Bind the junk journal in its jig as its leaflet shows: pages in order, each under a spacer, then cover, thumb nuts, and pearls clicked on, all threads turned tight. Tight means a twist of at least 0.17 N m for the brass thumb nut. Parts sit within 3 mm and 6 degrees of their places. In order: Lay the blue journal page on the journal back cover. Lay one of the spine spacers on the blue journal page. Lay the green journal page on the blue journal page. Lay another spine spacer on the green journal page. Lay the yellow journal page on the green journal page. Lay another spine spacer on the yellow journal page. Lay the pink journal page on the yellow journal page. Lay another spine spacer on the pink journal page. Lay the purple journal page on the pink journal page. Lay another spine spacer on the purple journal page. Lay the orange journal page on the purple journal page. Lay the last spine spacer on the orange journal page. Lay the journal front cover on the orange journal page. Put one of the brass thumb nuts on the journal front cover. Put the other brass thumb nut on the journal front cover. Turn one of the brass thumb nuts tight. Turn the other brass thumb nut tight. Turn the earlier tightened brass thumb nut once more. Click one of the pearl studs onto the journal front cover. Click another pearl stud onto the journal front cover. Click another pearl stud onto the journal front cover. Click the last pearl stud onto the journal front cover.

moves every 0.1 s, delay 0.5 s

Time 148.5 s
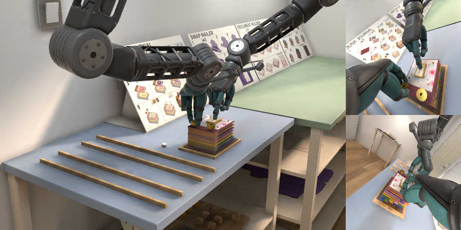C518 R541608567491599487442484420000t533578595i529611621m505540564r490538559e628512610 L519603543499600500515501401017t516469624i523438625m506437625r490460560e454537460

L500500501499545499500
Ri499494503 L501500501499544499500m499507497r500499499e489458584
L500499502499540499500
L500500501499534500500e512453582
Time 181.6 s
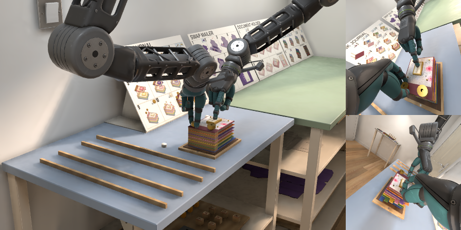C518 R541607567491599487442484421000t533578595i529610621m505540564r490538559e628512610 L519604542499600500502500400016t516469624i523437625m506438625r490459559e454536455

L502500500500544499500t500485495i499510497m500506497
L501500499499541499500t500487496i499508498m500505498e493454588
L500500499499537500500t500485496e505458578
L499500500499534500500t500483495i499509498e512472557
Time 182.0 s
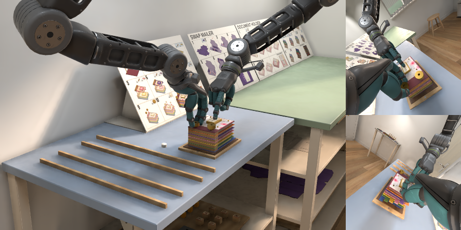C518 R541607567491599487442484421000t533578595i529610621m505540564r490538559e628512610 L519604543499600501433500426016t515469624i523437625m506438625r490458557e434526473

L499501499499535500500t500482494i499511496m500507497e514488536
L500501499499541500500t499488496i499509497m500505498e517504521
L501500499499546500500t498486495i498511496m500506497
L501500498499543500500t496485495i498512496m500507497e522513517
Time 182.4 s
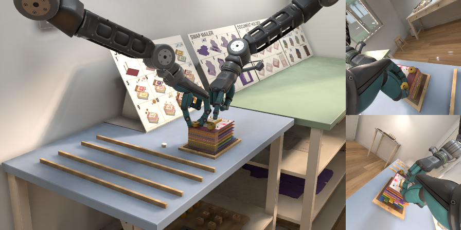C518 R541607567491599487442484420000t533578595i529610621m505540564r490538559e628512610 L520604542500600501402500478017t515470624i524438625m506439625r490457556e426510506

L501500498499536500500t496483494i498512496e519515510
L500500498500523500500
L500500498500511500500t495483494e506506500
hold
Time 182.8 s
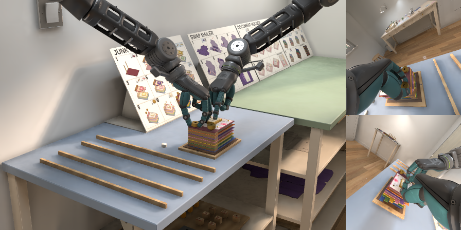C518 R541607567491599487441484421000t533578595i529610621m505540564r490538559e628512610 L519604543500600501404500529015t518468624i525437626m506439625r490457556e431503523

hold
Lt495484495i498509497m501505498
L500499498500497500500t498493498i499504499m500502499e496506491
L500499498500486500500t500501500i500499500m500499500e489510479
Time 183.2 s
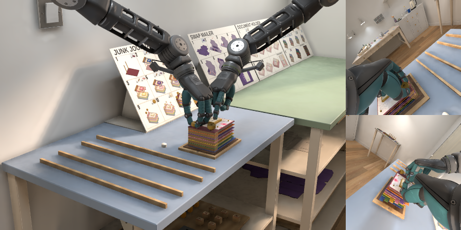C518 R541607567491599487441484421000t533578595i529610621m505540564r490538559e628512610 L520604543500600500430500571014t518468624i525438625m505440624r490457556e438508528

L499499498500473500500t500502500i500497500m500498500
Ri500492503 L500500499500460500500t500504500i500496500m500496500
L500500499500451500500t500505500i500493500m500494500r500501503
L501500499500447500500t499505500i499495500m501493500r500501505e480509447
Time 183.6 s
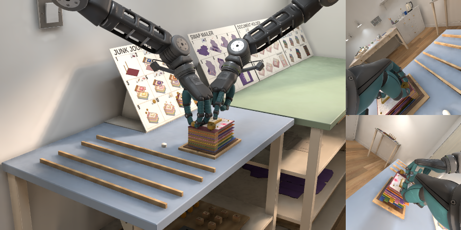C518 R541607567491599487441484421000t533578595i529610621m505540564r490538559e628512610 L520604542500600500432500573015t518468624i525438625m505440624r490457556e439509528

Ri499492503 L501499500501447500500t498502500m501496500r500501505e489519434
L502499500501448499500r500501506
L501499500501449499500r500501505
L501499501501450500500r500501504
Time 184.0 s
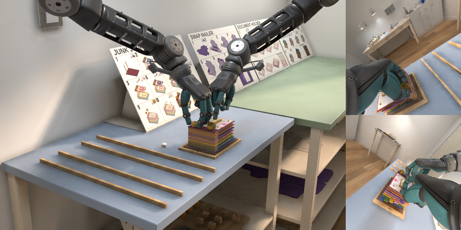C518 R541607567491599487441484421000t533578595i529610621m505540564r490538559e628512610 L520604542500600500412500548021t517472624i525435625m505436625r490457556e433512517

L501499501501451500500
L500499500502451500500
L499499501502450500500
Ri499493502 L500499500502449501500m500500501e558519448
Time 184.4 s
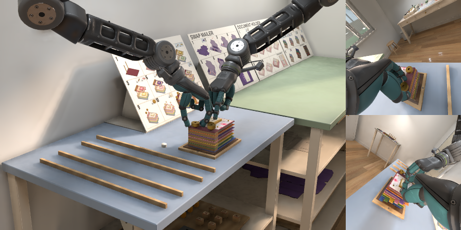C518 R541607567491599487441484421000t533578595i529610622m505540564r490538559e628512610 L520604542499600499403499477030t516476624i524431625m506431625r490459562e428518493

L500499501501447501500
L499498501501446501500
L500499501501445501500e572513478
L500499501501445501500
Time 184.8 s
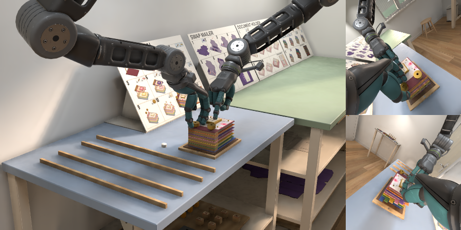C518 R541607567491599486442484421000t533578595i529610622m505540564r490538559e628512610 L520604542500600499439499421030t515476624i524431625m506431625r490460566e440530465

L500499502501445501500
L500499501501445501500e571505508
L499499501501445502500e561504520
L499499501501445502500
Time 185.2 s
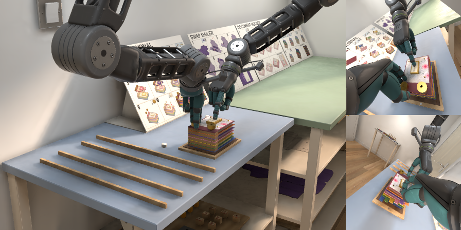C518 R541607567491599486442484421000t533578595i529610621m505540564r490538559e628512610 L519604542501600499507498400030t515476624i524431625m506431626r490460566e465537447

L499499502501445502500e557498531
L500499501500448501500e543500534
Ri499493502 L498499501500457501500e520504533
L497499501500470501500e505505525
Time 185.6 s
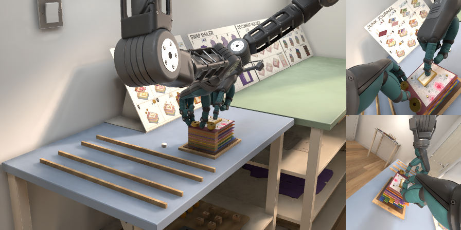C518 R541607567491599486441484421000t533578595i529610621m505540564r490538559e628512610 L519604542502600499574498433030t515476624i524431625m506431626r490460566e494540445

L498500501501484501500
hold
hold
hold
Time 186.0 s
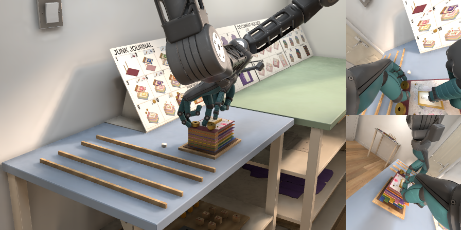C518 R541607567491599487441484421000t533578595i528610621m505540564r490538559e628512610 L520604542501600499600499501030t515476624i524431625m506431626r490460566e515540456

hold
L500499500500502500500t500495500i500505500m500506500e493503501
L500499500500503500500e489504501
Ri500493503 L499500500500506500500i500505500m500506500e489503499
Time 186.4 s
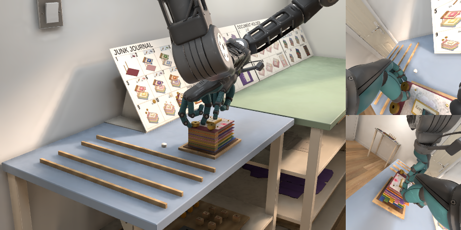C518 R541607567491599487441484421000t533578595i529610621m505540564r490538559e628512610 L519604542500600500596500529030t515476624i524431625m506431626r490460566e517541463

L500501500500509500500t500496500i500505500m500506500
L500501500500516500500t500501500i500505500m500503500
L500500500500524500500t500498500i500502500m500502499
L501500500500535500500t500490497i499504498m500505497r500500499e463504483
L501500500500543500500t501482494i498507497m500508496r500500497
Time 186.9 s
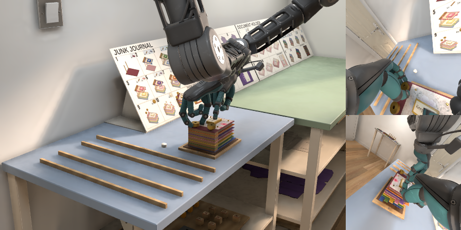C518 R541607567491599487441484421000t533578595i529610621m505540564r490538559e628512610 L519604542500600500597500526021t515472624i524435625m506436626r490460566e514542463

L500500500500547499500t501481494i498510497m500509496
L500500501500547499500t499483494i498511496r500500497e444497485
L501500501500548499500t495484495r500500497
L501500501501548499500
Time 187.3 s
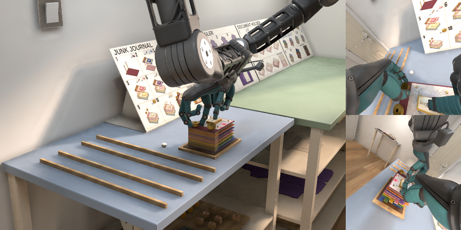C518 R541607567491599487441484421000t533578595i529610622m505540564r490538559e628512610 L519604542500600500600500500019t516471625i524437626m506438626r490460566e508543460

Ri499494502 L501500499500548499500t492484494r500500497e441489497
L502500499500546499500
Ri499495501 L503499500500538499500t493484494m501504498r500499497
L503499500500528499500
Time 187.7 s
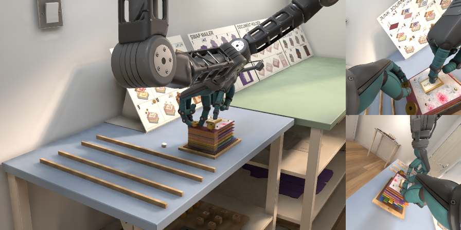C518 R541607567491599486441484421000t533578595i529609622m505540564r490538559e628512610 L519604542500600500579500439015t521468624i523436625m506440625r490460562e488543453

L503499500500516499500
Lt491485494i499513496r500499499
hold
L503500500500500499500
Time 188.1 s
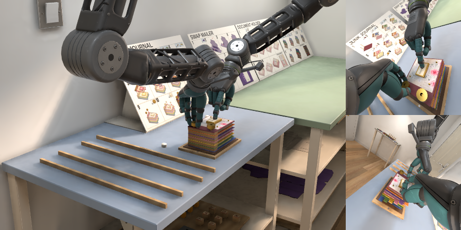C518 R540607567491599486442483421000t533578595i529609622m505540564r490538559e628512610 L518604542499600500525500403014t520468624i523435625m505443624r490460559e465539452

Lm500504499r500499499
L503499500
Ri498493503 L503499500500501499500t494481493i497513496m500506498e497499504
L503500501500509499500t495477491i497515495m500508496
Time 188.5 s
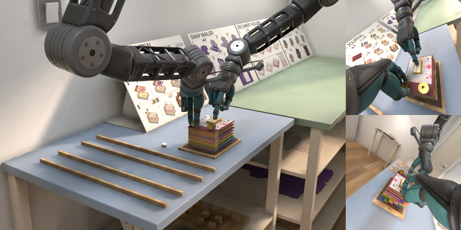C518 R541608567491599487442484420000t533578595i529610621m505540564r490538559e628512610 L518604542499600500506500400015t519468624i524435625m506441624r490458557e457536453

L503499501500517499500t496477491m500509496
Ri499494502 L502499500500514500500
hold
hold
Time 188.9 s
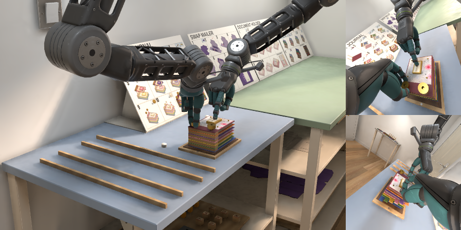C518 R541608567491599487442484420000t533578595i529610621m505540564r490538559e628512610 L518604542500600500506500400015t516468623i525436625m505441625r490457556e456536453

hold
L503499500499510499500
L503500501499519499500
L502500500500523499500
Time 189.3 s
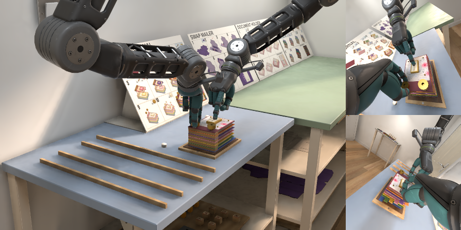C518 R541607567491599487442484420000t533578595i529610621m505540564r490538559e628512610 L518604542499600501489501401014t516468623i524436625m505441624r490457556e451534456

L503499500500520499500
L503499500500513499500
Lt495476490i498516494m501506497
Ri498495502 Lt503477492i497519494m501506498
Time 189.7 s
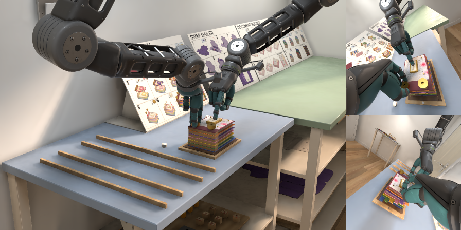C518 R541607567491599487442484420000t533578595i529610621m505540564r490538559e628512610 L518604543500600500480500402014t516468623i524436625m505441624r490457556e450534457

hold
hold
Lt506477491i496519492m500506497
Ri497494503 Lt505482494i497515495m500505498
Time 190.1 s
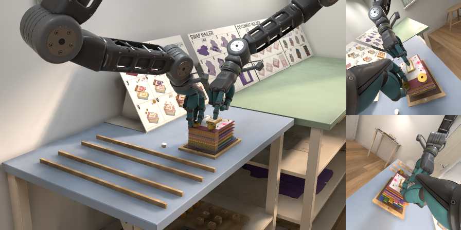C518 R541607567491599487442484420000t533578595i529610621m505540564r490538559e628512610 L518604543500600501458501409011t510466622i524436625m505444624r490457556e442530462

L505500498499499500500t501494498i499505498m500502499
L505500497499497500500t500501500i501499500m500499500
Ri498493502 L505499497499488499500t500503500i500497500m500497500e512507492
L505499498499477499500t500504500i500495500m500495500e523511484
L505500498500465499500t503510501i499492500m501487500r500502504e538516478
Ri498495501 L504500499500457500500t505508501i500495500m501486500r500501505e549518477
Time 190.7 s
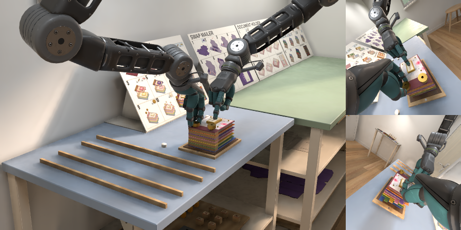C518 R541607567491599487442484420000t533578595i529610622m505540564r490538559e628512610 L518604543500600501458501409010t509466623i524437626m506444624r490457556e442530463

L502501500500452501500t505505501i500499500m501488500r500501505e555519481
Ri499495502 L499500501500451501500m500496500r500501506
Ri500494502 L499500501500451501500m500502500r500501505
L499501500500452501500t501500500r500501504e558512499
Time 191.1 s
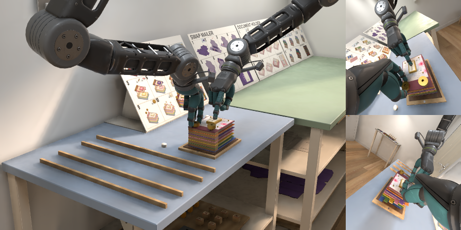C518 R541607567491599486442484420000t533578595i528609622m505540564r490538559e628512610 L519604543500600500478500402019t509470623i524432626m505439625r490457556e446532460

L499501500500460501500
L498499499500470502500m500501500
L498495499500483501500
L500490499500492501500
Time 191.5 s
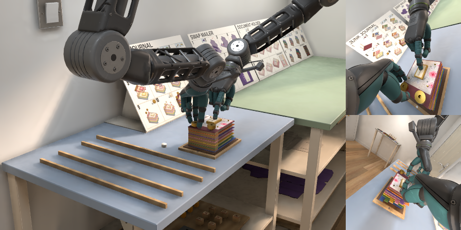C518 R541608567491599487442484420000t533578595i528610621m505540564r490538559e628512610 L520604543501600500541499409034t514477624i524430626m506426625r490459563e466539452

Ri500494503 L501487498499494501500
L504487497499491500500
L507490495500486500500
Ri500494502 L508492494500483500500
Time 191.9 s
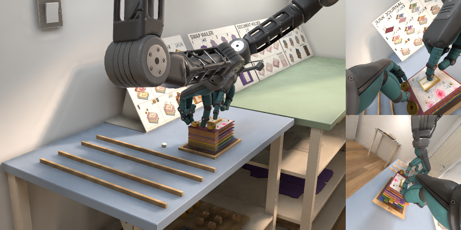C518 R541608567491599487442484420000t533578595i528610621m505540564r490538559e628512610 L519604542501600500580500440032t515476624i524430626m506430625r490460566e485543452

Ri499493502 L509494494500482501500e524500504
L509495494500482501500e523500505
Ri500494502 L509495493500481500500e524498505
L510496493500481500500
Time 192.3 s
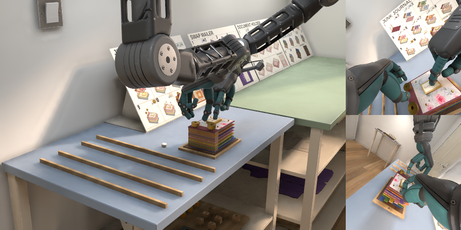C518 R541607567491599487442484420000t533578595i529611622m505540564r490538559e628512610 L520599542501600500586499449032t515476624i524430626m506430625r490460566e490543452

L509497494500481500500
Ri499494502 L510499494499481500500
L509503493499482500500
L508508494500483500500
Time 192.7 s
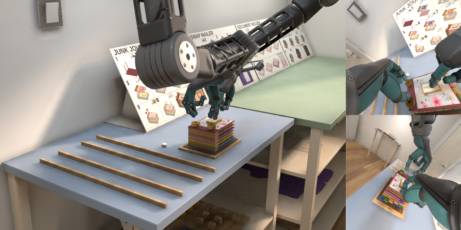C518 R541607567491599487442484421000t533578595i529610621m505540564r490538559e628512610 L524596539500600500596500472032t515476624i524430626m506430625r490460566e500543453

L506515495500487500500
L505519497500491500500
L502516498
L501510499
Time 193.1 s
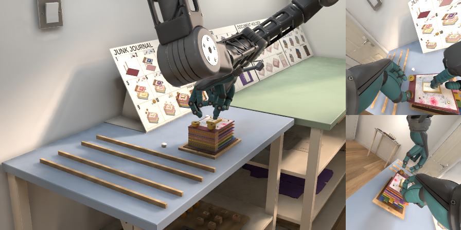C518 R541607567491599487441484421000t533578595i529610621m505540564r490538559e628512610 L528595536501600500600499499032t515476624i524430626m506430625r490460566e510541454

L500504500500500500500
hold
Ri499493502
hold
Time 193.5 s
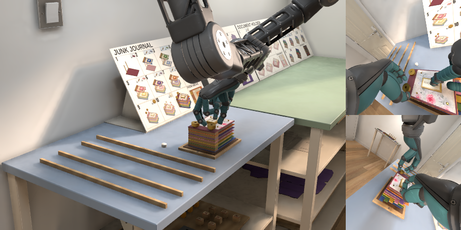C518 R541607567491599487441484421000t533578595i529610621m505540564r490538559e628512610 L530602534500600500599500516032t515476624i524430626m506430625r490460566e517539456

hold
hold
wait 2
L499500500500501500500t500496500i500507499m500504500
L499500500500503500500
